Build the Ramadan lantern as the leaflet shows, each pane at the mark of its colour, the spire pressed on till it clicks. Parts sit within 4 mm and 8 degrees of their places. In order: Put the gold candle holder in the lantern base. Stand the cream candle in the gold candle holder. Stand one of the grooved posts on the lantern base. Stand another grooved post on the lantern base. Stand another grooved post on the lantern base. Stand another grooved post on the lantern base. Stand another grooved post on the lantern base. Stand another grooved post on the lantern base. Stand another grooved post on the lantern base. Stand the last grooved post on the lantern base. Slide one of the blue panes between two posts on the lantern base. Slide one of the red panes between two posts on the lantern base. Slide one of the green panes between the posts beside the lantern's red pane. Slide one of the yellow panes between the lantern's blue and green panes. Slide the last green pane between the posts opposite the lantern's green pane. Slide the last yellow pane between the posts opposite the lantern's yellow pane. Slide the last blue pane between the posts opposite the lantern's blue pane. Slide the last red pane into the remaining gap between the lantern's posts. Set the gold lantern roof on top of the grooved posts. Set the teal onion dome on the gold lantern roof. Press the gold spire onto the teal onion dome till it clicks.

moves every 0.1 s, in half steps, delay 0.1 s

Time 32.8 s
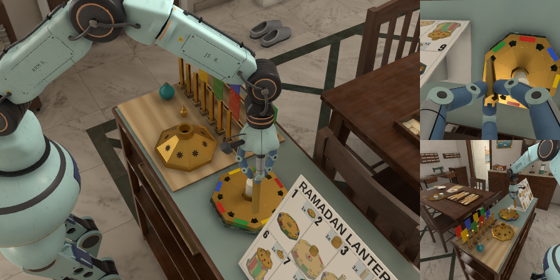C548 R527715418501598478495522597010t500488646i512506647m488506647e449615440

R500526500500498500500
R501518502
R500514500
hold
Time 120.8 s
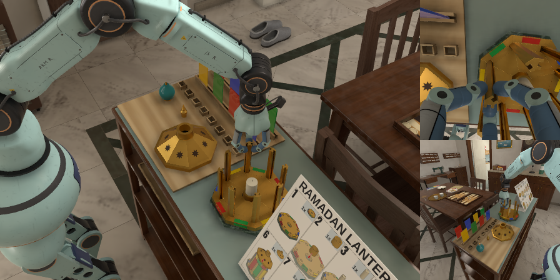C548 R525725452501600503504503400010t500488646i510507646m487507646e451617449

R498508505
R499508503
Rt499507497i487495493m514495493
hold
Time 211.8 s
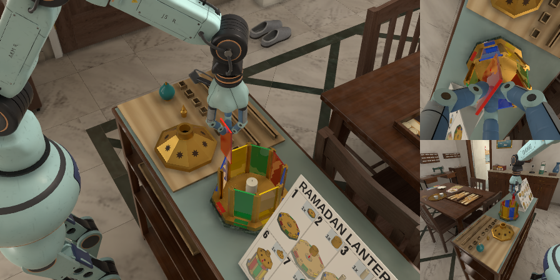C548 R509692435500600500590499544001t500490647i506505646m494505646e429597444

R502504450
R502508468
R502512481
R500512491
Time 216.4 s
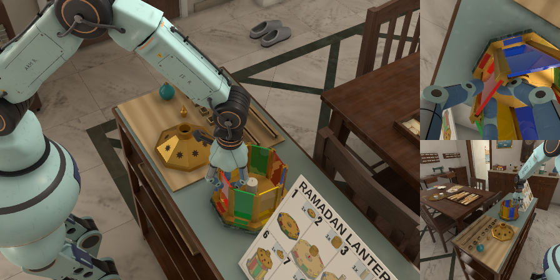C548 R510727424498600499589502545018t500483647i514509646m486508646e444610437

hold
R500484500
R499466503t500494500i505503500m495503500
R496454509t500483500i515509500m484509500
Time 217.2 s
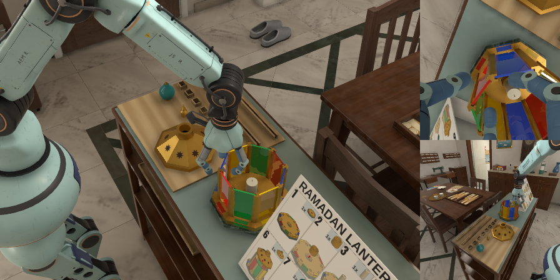C548 R505716432499600499587501549056t500463647i531518647m469518646e437603441

R444504604501474502500
R445512605502472499500
R444516608502470499500
R444522604503470501500
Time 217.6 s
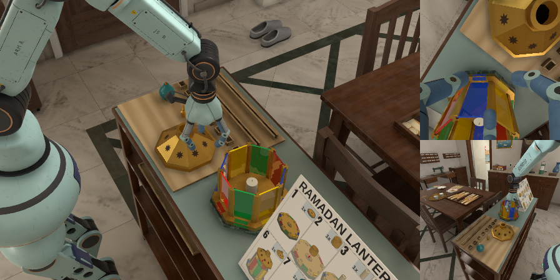C548 R492718458500600499574501567059t500462647i533519647m468519646e428597452

R447526600503472501500
R453528586502478499500
R464528567502486499500
R476530546503490501500
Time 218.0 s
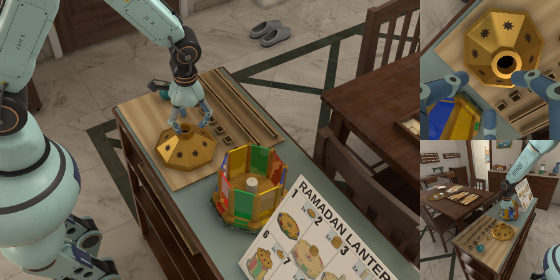C548 R483723475500600499562501578059t500462647i533519647m468519646e426597459

R486530525
R495526512
R499522503
R500516500
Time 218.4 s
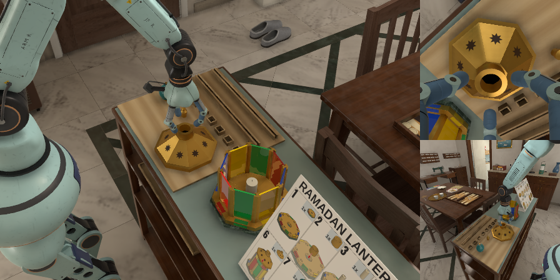C548 R480729480500600500560500580059t500462647i533519647m468519646e428599463

R500514500
hold
hold
hold
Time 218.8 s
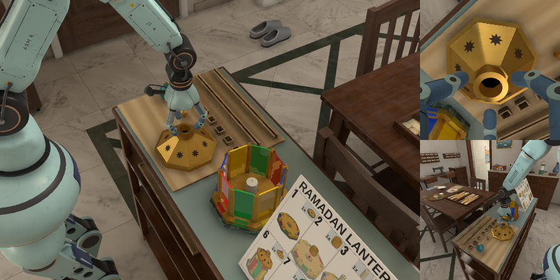C548 R480732480500600500560500580059t500462647i533519647m468519646e430600463

hold
R503518501
R504534500t500501500i499500500
R504534500t500507498i490495497m509495498
R502524499t500504500i497498500m503498500
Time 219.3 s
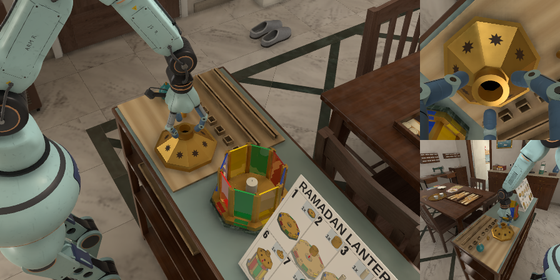C548 R481736480499600500560500580059t500463647i532519647m468519646e433603464

R500514500t500510497i488493496m512493496
Rt500499501i502501501m498501501
hold
Rt500498501i501501501m498502501
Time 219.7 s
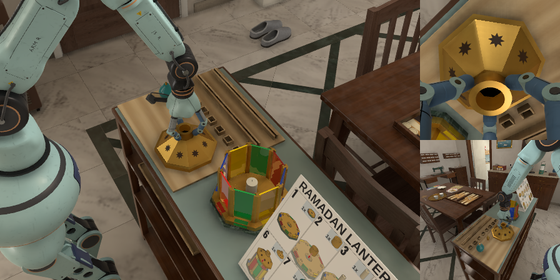C548 R481739480500600500560500580043t500470645i525514645m475514645e435604465

Rt500510497i488493496m512493496
Rt500520493i475486489m525486489
Rt500503501i500500501m502499501
Rt500504499i493496498m507497498
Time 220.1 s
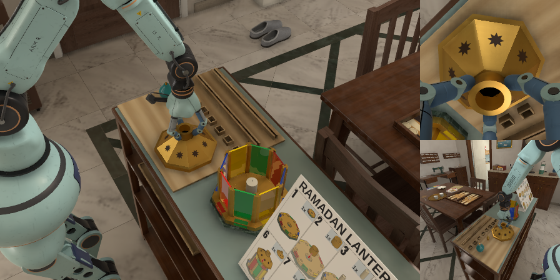C548 R481739480500600500560500580040t500472645i524514645m476514645e435604465

Rt500514495i481489491m519490492
Rt500524488i470482481m530483482
R500500500t500523489i470483482
Ri471483483m529484483
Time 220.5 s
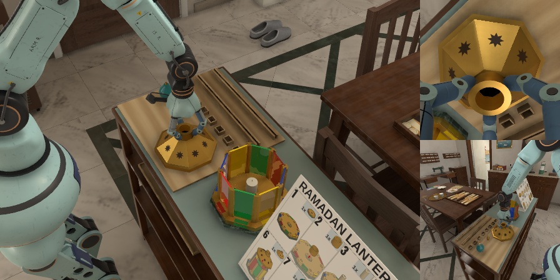C548 R481739480500600500560500580039t500473645i523514645m476513645e435604465

hold
hold
R500478500
R502452499
R505420493
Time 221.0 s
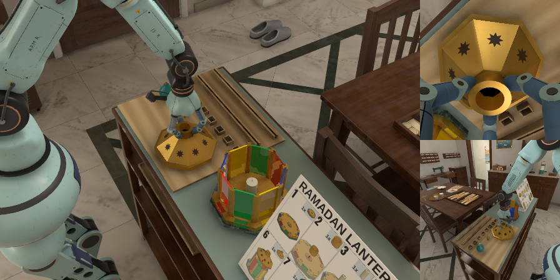C548 R481736480500600500560500580039t500473645i523514645m476514645e434603464

R512394487500502500500
R525382474
R539382461498504501500
R555398444
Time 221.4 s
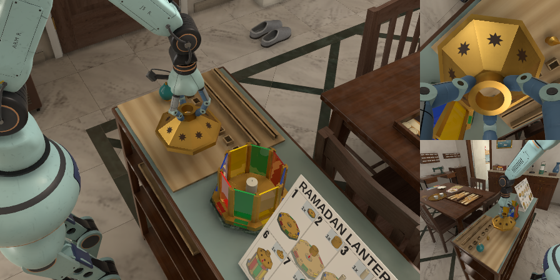C548 R485713476500600500561500579039t500473645i524513645m477514645e422595459

R568412430500504500500
R578432419500504500500
R583452412498504501500
R588474407498504501500
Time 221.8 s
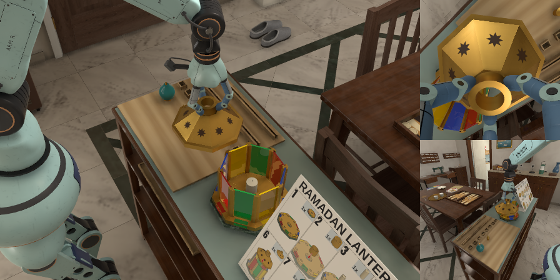C548 R500695460500600501563500577039t500473645i524513645m477514645e421593452

R591490405
R583506412499502498500
R572516424499504498500
R555520444
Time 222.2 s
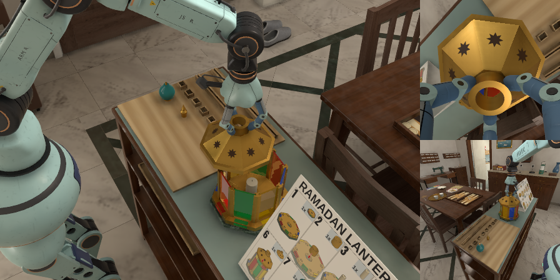C548 R520695438499600501566500576039t500473645i524513645m477514645e439604444

R537524462
R521524479
R513522489
R504518496
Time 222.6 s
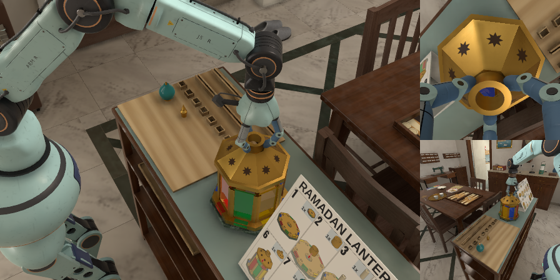C548 R526700432499600500566500575039t500473645i524513645m477514645e444610441

R500514500
hold
hold
R500498500
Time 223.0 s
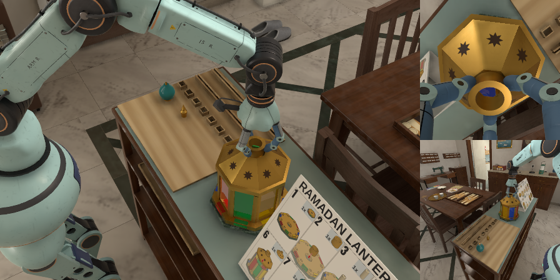C548 R526702432500600500566500575039t500473645i524513645m477514645e445610441

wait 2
R500502500500502500500
R501506502500506500500
R501508502
R500506500
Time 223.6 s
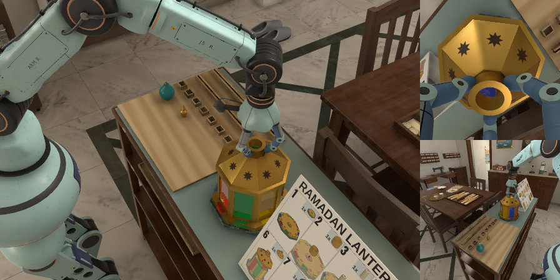C548 R526703432500600500567500574039t500473645i524513645m477514645e445610441

R500504500
R500506500
R500506500
R500506500
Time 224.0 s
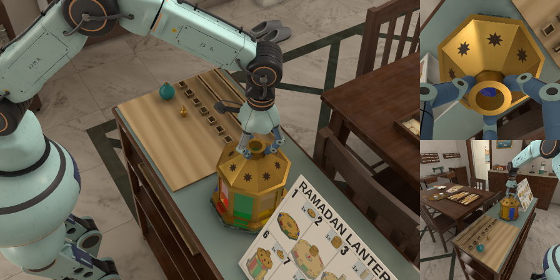C548 R526705432500600500568500574039t500473645i524513645m477514645e446611441

R500504500
R498504501
R498506501
R500506500
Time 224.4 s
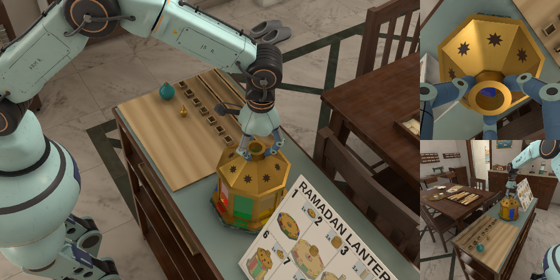C548 R526706432500600500568500574039t500473645i524513645m477514645e446611441

hold
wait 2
R499502498t500514495i481490492m518490492
Rt500502499i496498499m503498499
Rt500498500i501501500m499501500
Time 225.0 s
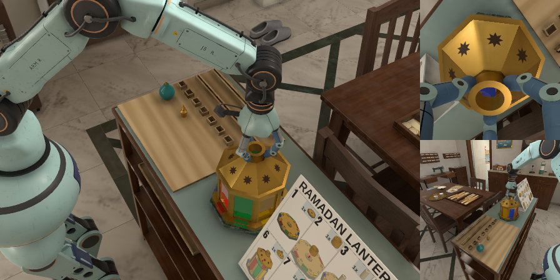C548 R526707432500600500568500574039t500473645i524513645m477514645e446612441

R500502500t500496500i503502500m497502500
hold
hold
hold
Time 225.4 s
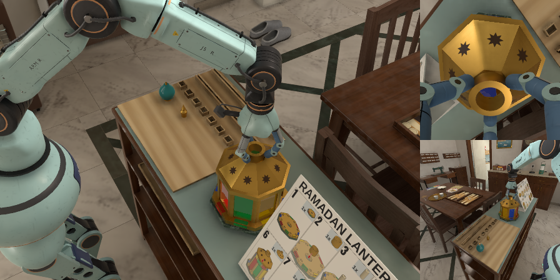C548 R526707432500600500568500574047t500468645i527516646m474516646e447612441

Rt500499500i502501500m498501500
Rt500498501m497501501
Ri502501501
Rt500498501
hold
Ri501500500
R500492500
R500476500
